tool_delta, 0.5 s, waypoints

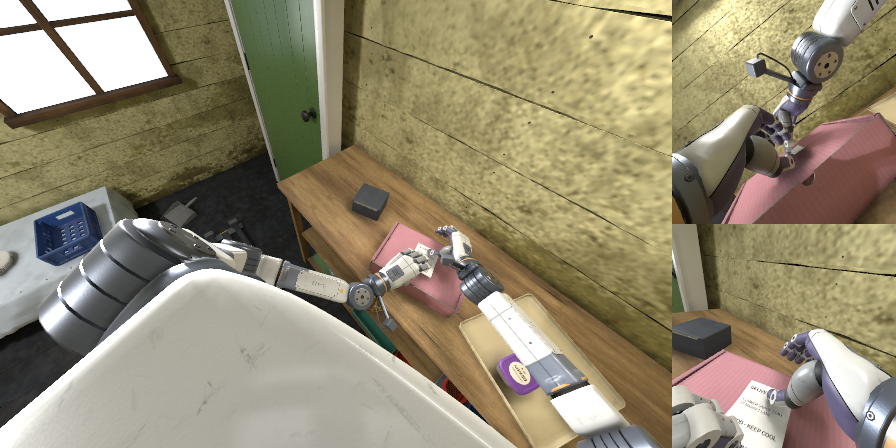R 335 645 388, -30 78 54, 46 -38 80, 59, tips 15 10 125, 21 83 125, 4 84 125, -12 84 122, -28 86 109. L 259 637 284, 70 60 38, -53 80 -29, 23, tips 15 -28 125, 22 -66 125, 4 -66 125, -13 -65 121, -28 -68 109. Base. Head 36 54. Camera 754, 0 81 58, 100 0 0

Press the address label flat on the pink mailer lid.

R497498503500499500507t495493499i500500500m500500500l500500500 L448501438499483486501t500500500i500499501m500500500r500500500 B500500500
